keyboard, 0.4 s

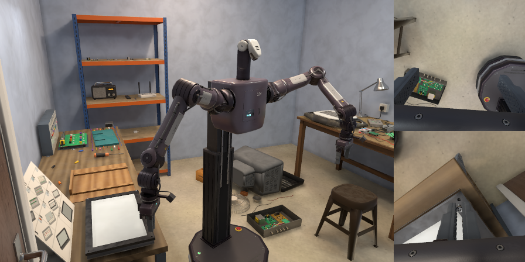R -177 684 941, 0 100 0, -16 0 -99, 7. L 841 629 1503, 0 100 0, -76 0 -65, 110. Base. Camera 1525, 0 29 96, 100 0 0

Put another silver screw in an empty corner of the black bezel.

R> f9 x7
